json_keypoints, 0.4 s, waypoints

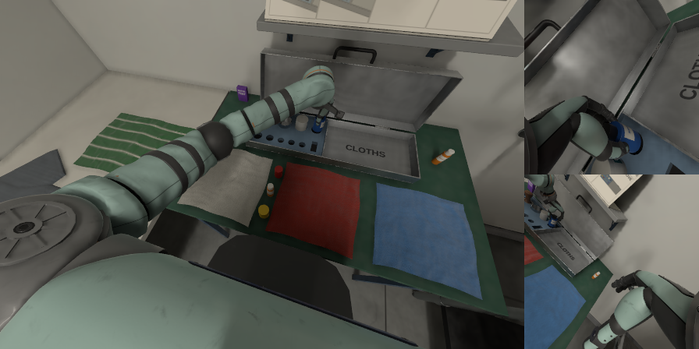R 298 -459 323, 0 0 -100, 100 0 0, 81, tips 13 -10 103, 18 89 104, 3 90 105. L 632 -28 80, -1 0 -100, -95 30 0, 31, tips 13 -16 104, 18 -59 105, 3 -60 105. Base. Head 17 54. Camera 129 19 541, 44 17 -88, 29 -96 -4
{"right": {"points": [298.0, -459.2, 443.2, 247.4, -458.9, 323.3, 348.0, -458.9, 323.1], "thumb": [12.6, -10.3, 103.3], "index": [17.8, 89.0, 104.3], "middle": [3.4, 89.6, 105.3]}, "left": {"points": [632.9, -27.2, 199.6, 608.0, -20.2, 79.7, 656.4, -35.3, 79.5], "thumb": [12.6, -16.0, 104.3], "index": [17.8, -58.7, 105.1], "middle": [2.8, -59.8, 105.2]}, "base": [0.0, 0.0, 0.000], "head": [0.298, 0.950]}

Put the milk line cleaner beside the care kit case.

{"right": {"points": [297.8, -459.1, 443.0, 247.3, -459.0, 323.1, 347.9, -458.9, 322.9]}, "left": {"points": [632.0, -25.1, 197.6, 614.4, -20.4, 77.6, 648.9, -31.2, 77.6], "thumb": [14.0, -28.7, 101.9], "index": [17.0, -51.1, 103.5], "middle": [3.1, -56.2, 104.2]}, "base": [0.2, -0.1, 0.000], "head": [0.297, 0.950]}
